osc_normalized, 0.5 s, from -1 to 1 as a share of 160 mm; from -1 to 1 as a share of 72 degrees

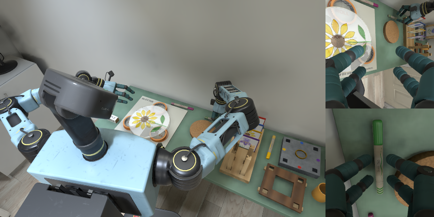R 571 -348 40, 1 0 -100, -95 32 0, 19, tips 19 -18 131, 19 17 130, -19 19 131, -19 -18 131. L 472 98 253, 21 -73 -65, -26 -68 69, 44, tips 18 30 131, 19 -30 131, -19 -30 131, -19 30 131. Base. Camera -179 -281 923, 65 21 -73, 20 -97 -10

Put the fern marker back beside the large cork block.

[-0.279, 0.149, 0.471, 0.000, 0.000, 0.000, 0.63, 0.000, 0.000, 0.000, 0.000, 0.007, 0.001, 0.000, 0.000, 0.000, 0.000, 0.000, 0.000, -0.002, 0.000, 0.001, 0.000, 0.000, 0.000, 0.20, 0.000, 0.000, 0.000, 0.000, 0.000, 0.000, 0.000, 0.000, 0.000, 0.000, 0.000, 0.000, 0.000, 0.000, 0.000]
